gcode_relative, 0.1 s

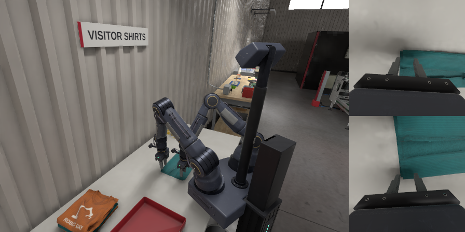R 317 111 54, 10 -4 -99, 44 -90 8, 38. L 454 175 54, -3 -10 -99, 43 -90 8, 36. Base. Camera -444 778 889, 73 -56 -39, -59 -81 4

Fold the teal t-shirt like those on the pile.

T1 G91 G1 X-0.4 Y0.0 Z-5.3 A-0.2 B-0.2 C-0.1 S40.2
T2 G91 G1 X0.4 Y-0.3 Z-5.7 A-0.2 B-0.1 C0.1 S40.1
